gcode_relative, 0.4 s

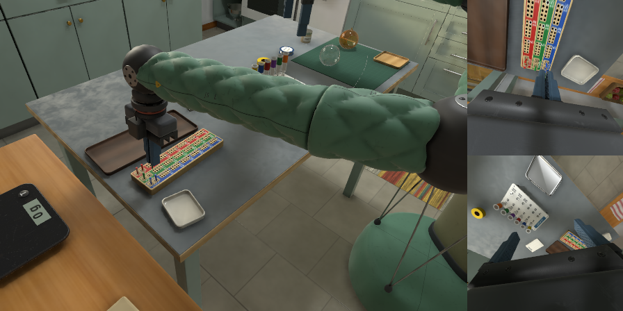R 655 -201 1098, 0 0 -100, 0 100 0, 110. L 1014 30 887, 7 6 -100, -66 75 0, 4. Camera 941 592 1386, -14 -73 -66, -99 15 4

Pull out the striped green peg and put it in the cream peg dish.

T1 G91 G1 X-0.3 Y0.5 Z0.5
T2 G91 G1 X-46.6 Y62.4 Z-22.7 A9.4 B-10.5 C-1.1 S0.3
